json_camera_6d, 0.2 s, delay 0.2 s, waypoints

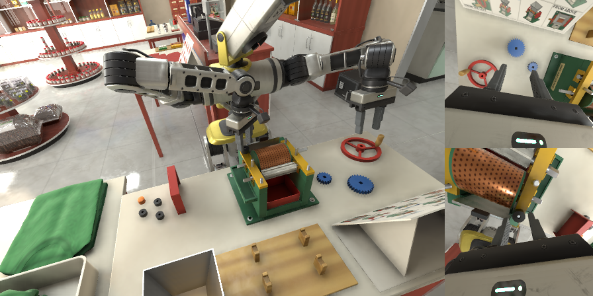R 74 -16 719, 11 77 63, -63 55 -56, 38. L 453 -64 678, 16 87 46, -96 24 -13, 50. Base. Camera 661, -11 -77 -63
{"right": {"position": [0.074, -0.016, 0.719], "rotation": [0.772, 0.335, -0.540, -0.626, 0.546, -0.557], "gripper": 0.038}, "left": {"position": [0.453, -0.064, 0.678], "rotation": [0.221, 0.424, -0.878, -0.963, 0.240, -0.126], "gripper": 0.050}, "base": [0.000, 0.000, 0.000]}

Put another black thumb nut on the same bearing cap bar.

{"right": {"position": [0.042, -0.023, 0.701], "rotation": [0.771, 0.336, -0.541, -0.627, 0.546, -0.556], "gripper": 0.038}, "left": {"position": [0.452, -0.064, 0.678], "rotation": [0.221, 0.427, -0.877, -0.963, 0.239, -0.127], "gripper": 0.050}, "base": [0.000, 0.000, 0.000]}
